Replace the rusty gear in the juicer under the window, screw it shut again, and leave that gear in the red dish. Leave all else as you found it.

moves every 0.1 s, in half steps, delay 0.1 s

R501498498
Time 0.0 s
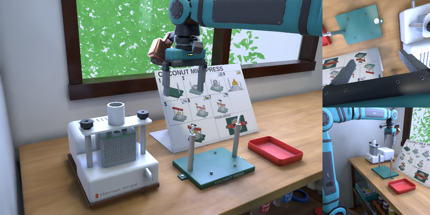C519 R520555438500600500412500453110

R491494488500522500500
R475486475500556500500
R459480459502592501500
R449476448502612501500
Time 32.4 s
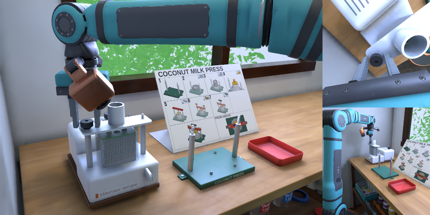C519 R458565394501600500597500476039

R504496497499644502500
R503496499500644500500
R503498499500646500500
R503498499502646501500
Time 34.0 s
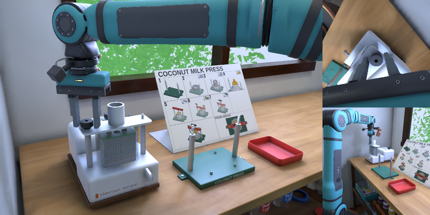C519 R458565394500600500409500542039

R503496499500644500500
R501496498500646500500
R503496499500638500500
R503498499500600500500
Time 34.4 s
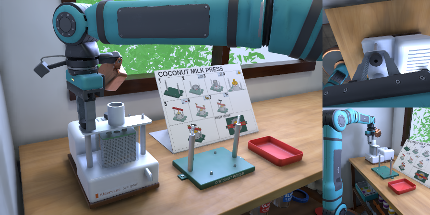C519 R458564394500600500469500595039

R503498499500546500461
R503498499500472500500
R503496499500412500500
R503496499500372500500
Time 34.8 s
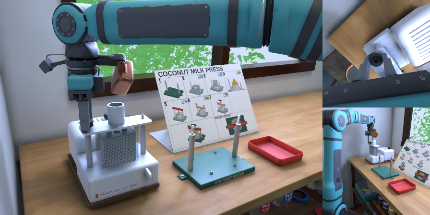C519 R458565394500600500473500596029

R503496499500356500500
R503496499500354500500
R503496499500354500500
R503496499500356500500
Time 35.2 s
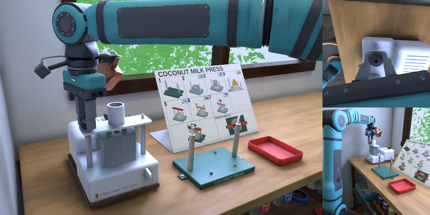C519 R458564394500600500416500554029

R503496499500356500500
R503496499500356500500
R503496499500354500500
R503496499500354500500
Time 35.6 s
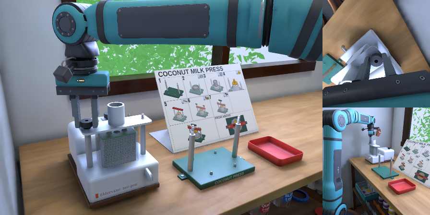C519 R458564394500600500403500475029

R503496499500354500500
R503496499500356500500
R503496499500356500500
R503496499500356500500
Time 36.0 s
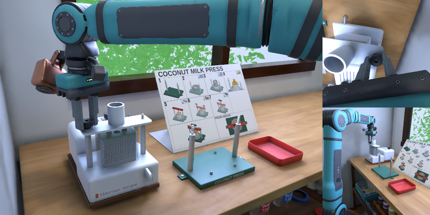C519 R458564394500600500454500411029

R503496499500354500500
R503496499500354500500
R503496499500354500500
R503496499500354500500
